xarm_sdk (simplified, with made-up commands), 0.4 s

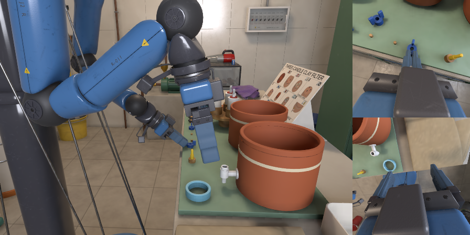R 354 -301 1027, 22 -4 -97, -10 -99 2, 94. L 357 109 836, 74 -1 -67, -2 -100 0, 5. Base. Camera 262 -709 1223, 8 94 -33, 100 -9 -1
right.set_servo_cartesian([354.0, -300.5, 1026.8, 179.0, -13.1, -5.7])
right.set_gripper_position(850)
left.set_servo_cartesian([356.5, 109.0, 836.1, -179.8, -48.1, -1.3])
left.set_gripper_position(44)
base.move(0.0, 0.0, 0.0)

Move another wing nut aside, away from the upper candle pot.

right.set_servo_cartesian([354.2, -300.5, 1026.8, 179.0, -13.1, -5.7])
left.set_servo_cartesian([355.9, 109.0, 834.8, -179.7, -48.1, -1.3])
left.set_gripper_position(198)
base.move(-0.1, -0.1, 0.0)
